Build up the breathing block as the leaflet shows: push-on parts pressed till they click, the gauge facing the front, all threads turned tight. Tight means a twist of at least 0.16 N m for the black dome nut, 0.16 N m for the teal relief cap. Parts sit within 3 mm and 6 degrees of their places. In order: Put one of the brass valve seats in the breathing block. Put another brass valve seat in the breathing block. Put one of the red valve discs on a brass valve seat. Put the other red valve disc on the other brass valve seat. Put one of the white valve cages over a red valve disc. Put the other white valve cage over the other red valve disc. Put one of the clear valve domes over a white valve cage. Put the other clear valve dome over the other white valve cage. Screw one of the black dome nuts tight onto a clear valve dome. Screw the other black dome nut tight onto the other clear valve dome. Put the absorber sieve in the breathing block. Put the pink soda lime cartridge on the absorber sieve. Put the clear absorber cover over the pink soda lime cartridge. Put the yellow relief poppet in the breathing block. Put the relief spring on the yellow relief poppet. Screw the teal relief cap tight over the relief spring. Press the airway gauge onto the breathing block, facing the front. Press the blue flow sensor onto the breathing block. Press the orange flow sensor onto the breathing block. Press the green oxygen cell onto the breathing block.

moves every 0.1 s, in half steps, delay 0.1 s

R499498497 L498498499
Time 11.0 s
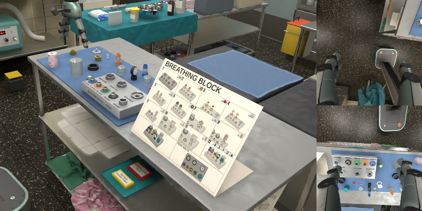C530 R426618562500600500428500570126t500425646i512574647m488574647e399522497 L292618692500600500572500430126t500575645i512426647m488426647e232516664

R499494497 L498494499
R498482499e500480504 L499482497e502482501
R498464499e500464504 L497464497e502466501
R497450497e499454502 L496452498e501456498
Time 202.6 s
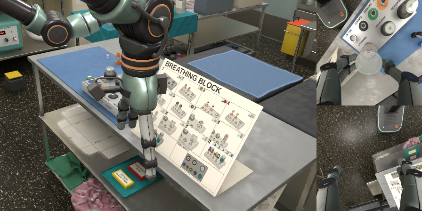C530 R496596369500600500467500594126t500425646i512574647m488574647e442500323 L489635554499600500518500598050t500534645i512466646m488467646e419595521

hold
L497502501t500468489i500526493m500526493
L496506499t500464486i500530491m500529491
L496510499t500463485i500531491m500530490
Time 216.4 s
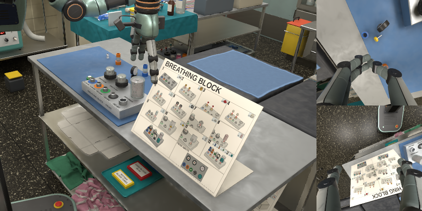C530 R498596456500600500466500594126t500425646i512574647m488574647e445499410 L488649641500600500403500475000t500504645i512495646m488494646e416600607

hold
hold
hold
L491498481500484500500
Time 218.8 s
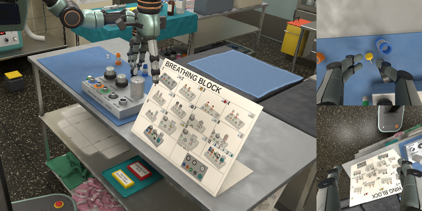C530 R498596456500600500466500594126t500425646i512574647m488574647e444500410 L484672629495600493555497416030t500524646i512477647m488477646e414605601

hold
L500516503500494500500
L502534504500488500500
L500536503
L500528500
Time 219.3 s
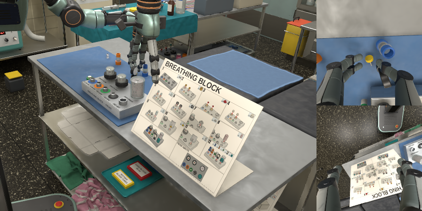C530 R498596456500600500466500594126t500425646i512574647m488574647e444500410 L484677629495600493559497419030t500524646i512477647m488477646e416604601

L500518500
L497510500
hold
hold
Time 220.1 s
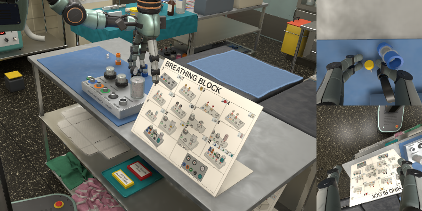C530 R498596456500600500466500594126t500425646i512574647m488574647e444500410 L485681629495600493559497419025t500521646i512479646m488479646e417603601

Lt500495500i500505500m500504500
Lt500495500i500505500m500504500
Lt500495500i500505500m500504500
Lt500500499i500505500m500499500
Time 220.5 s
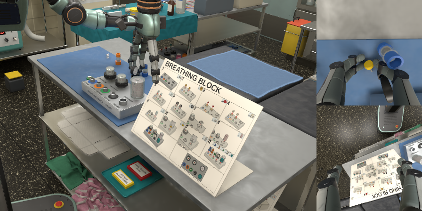C530 R498596456500600500466500594126t500425646i512574647m488574647e444500410 L485681629495600493559497419017t500517646i512484647m488482647e417603601

Li500505500
Lt500501500i500505500
Li500505500m500501500
Li500505500
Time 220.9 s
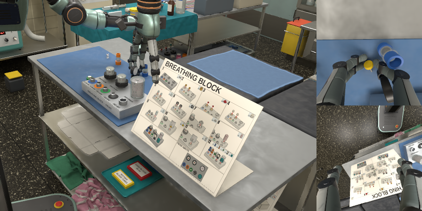C530 R498596456500600500466500594126t500425646i512574647m488574647e444500410 L485681629495600493559497419016t500518646i512488647m488480647e417603601

Li500506500
Li500506500
Lt500497499i500502499m500502499
Lt500493498i500503498m500505499
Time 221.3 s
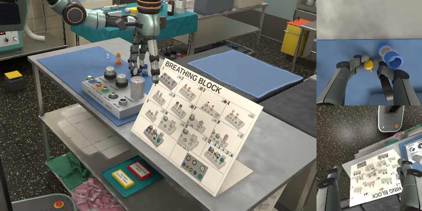C530 R498596456500600500466500594126t500425646i512574647m488574647e444500410 L485681629495600493559497419013t500518646i512494647m488481647e417603601

Lt500490496i500505497m500508498
Lt500491497m500508498
Lm500509497
Lt500494498m500510496
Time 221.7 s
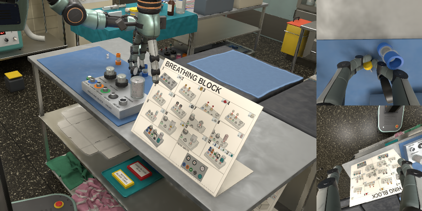C530 R498596456500600500466500594126t500425646i512574647m488574647e444500410 L485681629495600493559497419007t500513645i512498644m488481647e417603601

hold
hold
L497478500
L494462501
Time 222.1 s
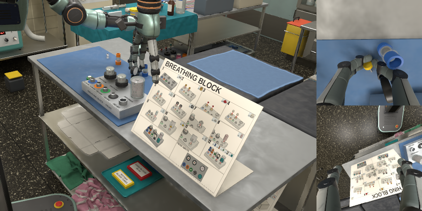C530 R498596456500600500466500594126t500425646i512574647m488574647e444500410 L485679629495600493559497419007t500514645i512498644m488481647e416603601

L479464505500506500500
L464476509500516500500
L454488514500532500500
L450494516500546500500
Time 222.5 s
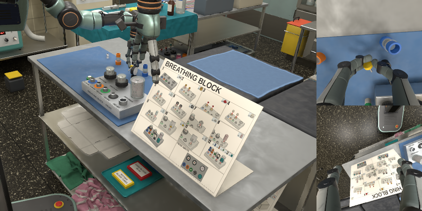C530 R498596456500600500466500594126t500425646i512574647m488574647e444500410 L479674631495600494549497413007t500514645i512498644m488481647e409608602

L447498517499552502500
L450502516499548502500
L458512512499536502500
L466520510500522500500
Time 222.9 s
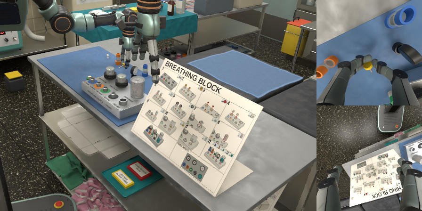C530 R498596456500600500466500594126t500425646i512574647m488574647e444500410 L469675634492600496518497402007t500514645i512498644m488481647e401613603

L481514506500510500500
hold
hold
hold
hold
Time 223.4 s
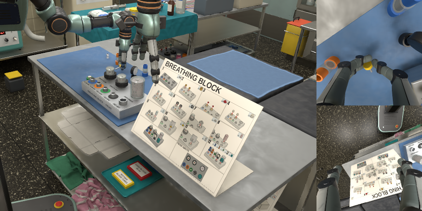C530 R498596456500600500466500594126t500425646i512574647m488574647e444500410 L467677635492600496513497401007t500514645i512498644m488481647e399614603

L498500499
L500500500
hold
hold
hold
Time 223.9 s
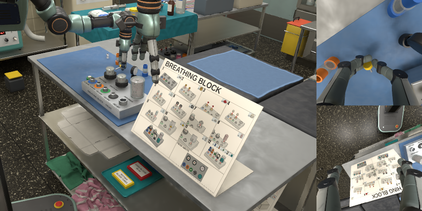C530 R498596456500600500466500594126t500425646i512574647m488574647e444500410 L467677635492600496513497401007t500514645i512498644m488481647e400614603

L496502499501500496500
L496508499503500492500
L496510499
L497510500502500497500
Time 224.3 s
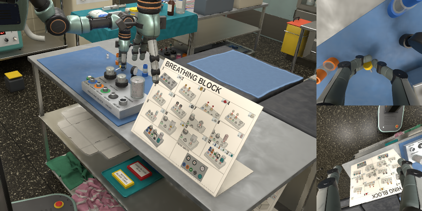C530 R498596456500600500466500594126t500425646i512574647m488574647e444500410 L467679635495600498513498401007t500514645i512498644m488481647e397615603

L498508499
L498508499
Lt500495499m500511497
hold
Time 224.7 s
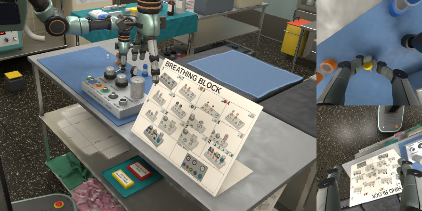C530 R498596456500600500466500594126t500425646i512574647m488574647e444500410 L467681635496600498513499401007t500514645i512498644m488481647e397615602

hold
Lt500497499m500505499
Lt500499499m500499500
Lt500501499i500498500m500498500
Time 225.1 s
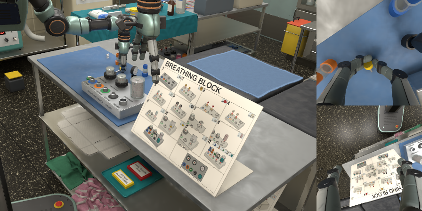C530 R498596456500600500466500594126t500425646i512574647m488574647e444500410 L467681635496600498513499401008t500515646i512498644m488481647e397615602

Lt500502499i500497500m500497499
Lt500504500i500495501m500496500
Lt500508500i500486501m500492500
Lt500509500i500481502
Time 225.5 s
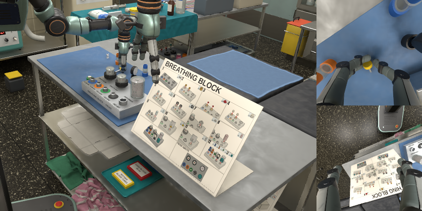C530 R498596456500600500466500594126t500425646i512574647m488574647e444500410 L467681635496600498513499401018t500519645i512493645m488476647e397615602

Li500483502m500497500
Lt500504500m500502499
Lm500503500
L497490500i500497500m500502500
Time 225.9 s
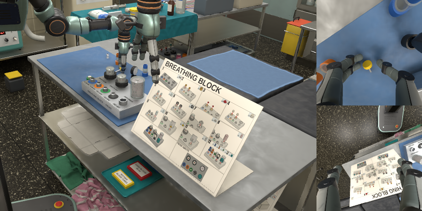C530 R498596456500600500466500594126t500425646i512574647m488574647e444500410 L467681635496600498513499401034t500526645i512476647m488474646e397615602

L497476500
L497462500i500499500
L497456500
L494456501501500496500
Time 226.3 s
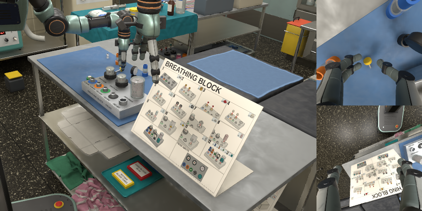C530 R498596456500600500466500594126t500425646i512574647m488574647e444500410 L467674635496600498513499401035t500526645i512475647m488475647e397615603

L493458503503500492500
L492470501503500492500
L496484499
hold
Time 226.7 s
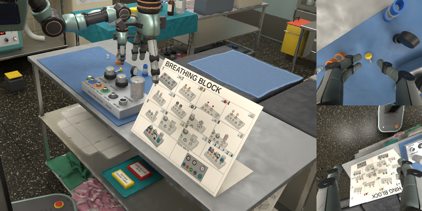C530 R497596456500600500466500594126t500425646i512574647m488574647e444500410 L466668635501600500513500401035t500526645i512475647m488475647e393617604

hold
hold
hold
L493500500509500484500t500498500i500502500m500502500
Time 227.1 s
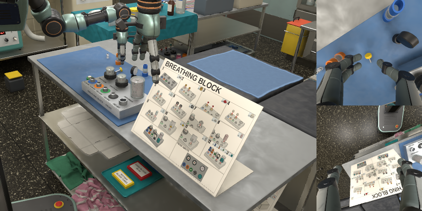C530 R498596456500600500466500594126t500425646i512574647m488574647e444500410 L466668635500600500513500401035t500526645i512475647m488475647e393616604

L487502501519498467500t500495499i500504499m500505499
L484504499525498454500t500498500i500502500m500502500
L487504498527498448500t500494499i500505499m500505499
L492504497527498448500t500501501i500499501m500499501
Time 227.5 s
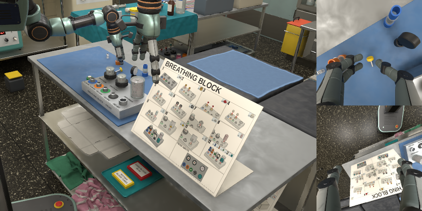C530 R497596456500600500466500594126t500425646i512574647m488574647e444500410 L465669635529594516516511402028t500523645i512478646m488478646e373623600

L494508498528498446500
R500500500 L496508499528498446500
L494510498528498446500i500499500m500499500
L494512498522500454500
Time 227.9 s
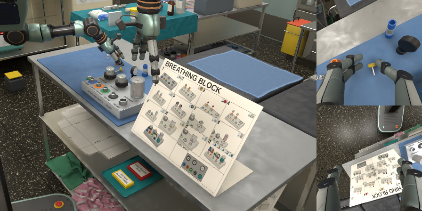C530 R498596456500600500466500594126t500425646i512574647m488574647e445499411 L465670635561572534524523406030t500524646i512477647m488477647e353624592

L495516497517500465500
L498512499509500480500
hold
hold
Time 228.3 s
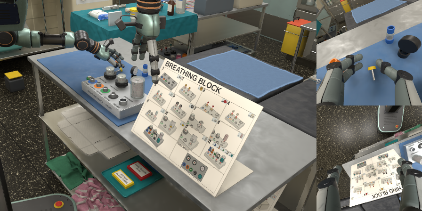C530 R498596456500600500466500594126t500425646i512574647m488574647e445499411 L465672635572558538528526408030t500524646i512477647m488477647e348624588

hold
L497514500
L497528500501502498500
L497534500
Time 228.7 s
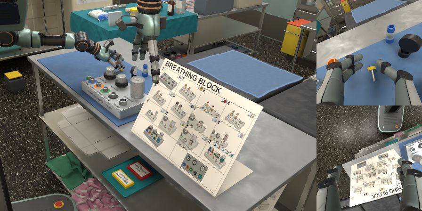C530 R498596456500600500466500594126t500425646i512574647m488574647e445499411 L465675635572558538528526408030t500524646i512477647m488477647e349624587

L498528499
L498520499
L499512502
hold
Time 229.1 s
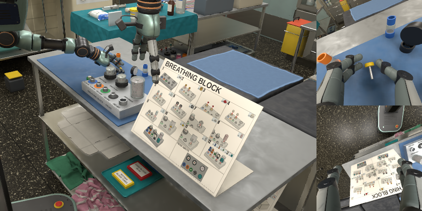C530 R498596456500600500466500594126t500425646i512574647m488574647e445499411 L465680635573557538528526408030t500524646i512477647m488477647e350625586

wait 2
Lt500501500
Lt500496500i500505500m500505500
Lt500495500m500506500
Li500505500
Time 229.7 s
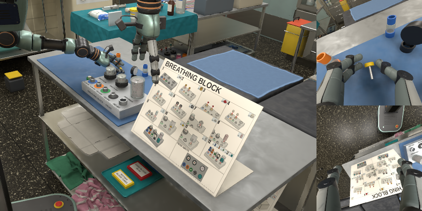C530 R498596456500600500466500594126t500425646i512574647m488574647e445499411 L465680635573557538528526408027t500523646i512479647m488479647e350625586

L497500500t500495500i500505500m500506500
Lt500495500i500505500m500506500
Lt500495500i500505500m500506500
Lt500500499i500505500m500501499
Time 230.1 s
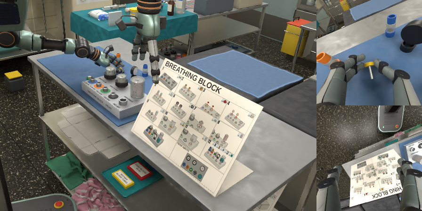C530 R498596456500600500466500594126t500425646i512574647m488574647e445499411 L465680635573557538528526408017t500518646i512485647m488484648e350625586

Li500505500
Li500506500
Li500506500
Lt500501501i500506500
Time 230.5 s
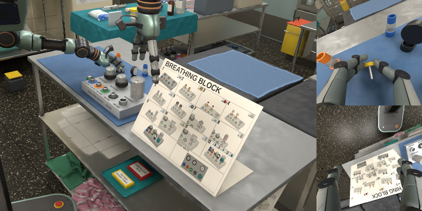C530 R498596456500600500466500594126t500425646i512574647m488574647e445499411 L465681635573557538528526408015t500519645i512491647m488483647e350625586

Lt500499500i500501499m500502499
Lt500496499i500502498m500505499
Lt500492497i500503497m500507498
Lt500493497m500506498
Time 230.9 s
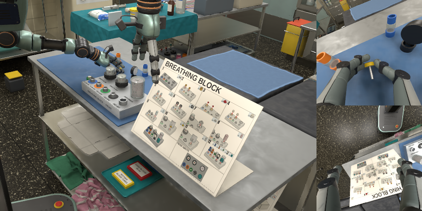C530 R498596456500600500466500594126t500425646i512574647m488574647e445499411 L465681635573557538528526408012t500518645i512494646m488484647e350625586

Lt500496499i500501500m500505499
Lt500498500i500499501m500505499
Lt500499500
Lm500505498
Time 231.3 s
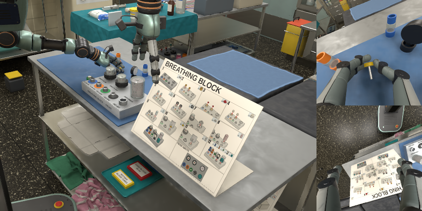C530 R498596456500600500466500594126t500425646i512574647m488574647e445499411 L465681635573557538528526408010t500517645i512496645m488484647e350625586

L497494500
L497476500
L497458500497498500500t500496499
L487462494483494507500
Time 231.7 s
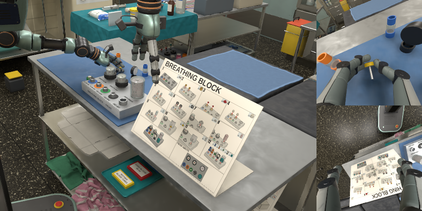C530 R498596456500600500466500594126t500425646i512574647m488574647e445499411 L465677635573557538528526408011t500518645i512495645m488484647e349624587

L479478488467488516500
L478490487455482522500
L482494490448478525500m500505499
L487496491447474531500t500496499i500501500m500506499
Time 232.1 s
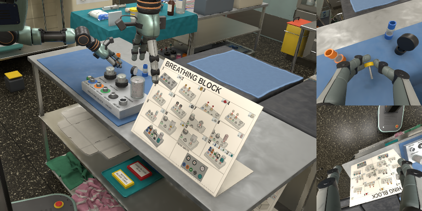C530 R497596456500600500466500594126t500425646i512574647m488574647e445499411 L461674632561574528535506407010t500517645i512495645m488484647e350623594

L489496492447470534500t500497499
L487496494448468537500t500496499m500506498
L487496494451468539500t500497499
L487496494455466539500
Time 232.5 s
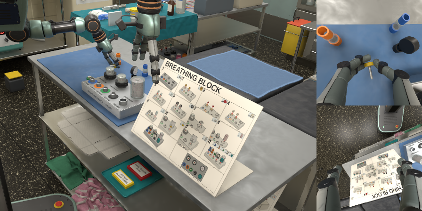C530 R498596456500600500466500594126t500425646i512574647m488574647e445499410 L458674630536593507557484419010t500517645i512496645m488484647e363622603

L487498494458466539500t500496499
L486500492461468541500t500497499i500499500m500505498
L486504492467470540500
L486514492475474536500
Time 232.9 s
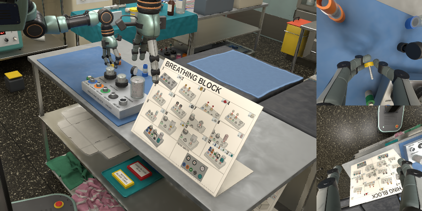C530 R498596456500600500466500594126t500425646i512574647m488574647e445499410 L455674628509598483579483441010t500517645i512496645m488484647e378619608

L486520492482480529500
L490514493489490516500
hold
L497498500500500500500
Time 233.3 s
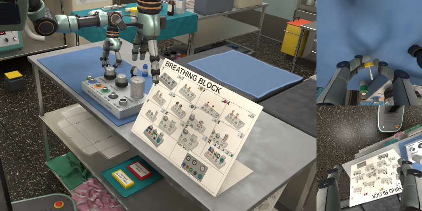C530 R498596456500600500466500594126t500425646i512574647m488574647e444500410 L453677627495596472588491453010t500517645i512495645m488484647e384617609

hold
hold
hold
L499506502494500501500
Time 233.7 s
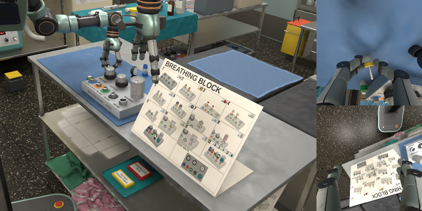C530 R498596456500600500466500594126t500425646i512574647m488574647e445499410 L453677627495596472588491453010t500517645i512495645m488484647e384617608

L499512502492500501500
L497512500493500500500
L497510500497500500500
L497508500
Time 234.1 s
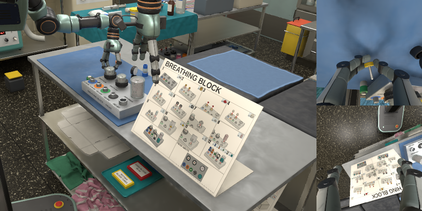C530 R498596456500600500466500594126t500425646i512574647m488574647e445499410 L453680627494594467588490453010t500517645i512495645m488484647e386616609

L500506500
hold
hold
Lt500496498i500501500m500506498
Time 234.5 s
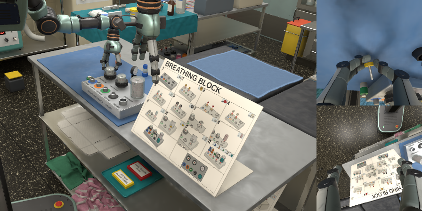C530 R497596456500600500466500594126t500425646i512574647m488574647e445499410 L453680627494594468588490453010t500517645i512496645m488484647e386616609

Lt500495498m500507498
Lm500505499
Lt500499500m500502500
Lt500501500i500499500m500499500
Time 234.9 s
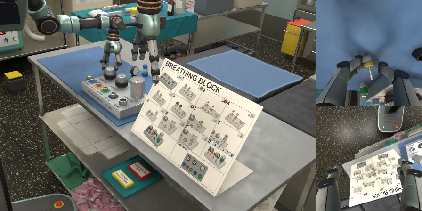C530 R498596456500600500466500594126t500425646i512574647m488574647e445499410 L453681627494594468588490453010t500517645i512496645m488483648e386616609

Lt500503500i500497500m500498499
Lt500504500i500495500m500497499
Lt500505500i500494500m500496499
Lt500509500i500479502m500492500
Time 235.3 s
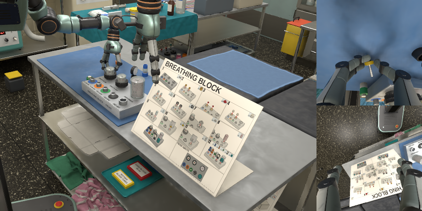C530 R498596456500600500466500594126t500425646i512574647m488574647e445499410 L453681627494594468588490453017t500521645i512494644m488480647e386616609

Lt500505500i500476502m500494500
Li500475502
Li500478502m500499500
L494498501i500482502
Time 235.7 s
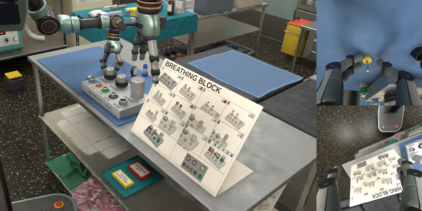C530 R498596456500600500467500594126t500425646i512574647m488574647e445499410 L453680627494594468588489453034t500526645i512476644m488475647e386616609

L494484501i500485503
L494466501
L497450500501500498500i500503501
L496444499507500497500i500511500
